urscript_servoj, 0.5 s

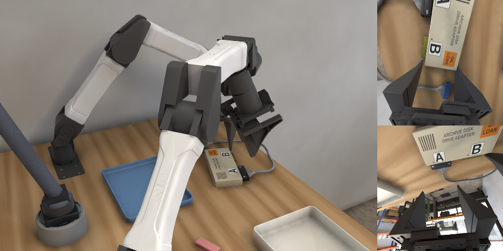R joints 39 47 44 77 110 54, 457 -16 899, 38 -14 -91, 31 95 -2, 75. L joints 11 40 79 63 71 82, 452 122 822, -10 -32 -94, -95 32 -1, 75. Camera -42 -716 1379, 39 81 -45, 90 -44 -2
servoj([0.6741, 0.8133, 0.7653, 1.3357, 1.9264, 0.9468]) # right
rq_move(0) # right
servoj([0.1961, 0.7001, 1.3719, 1.1076, 1.2319, 1.4336]) # left
rq_move(0) # left

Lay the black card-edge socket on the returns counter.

servoj([0.1967, 0.7017, 1.3812, 1.0982, 1.2314, 1.4381]) # left
rq_move(53) # left
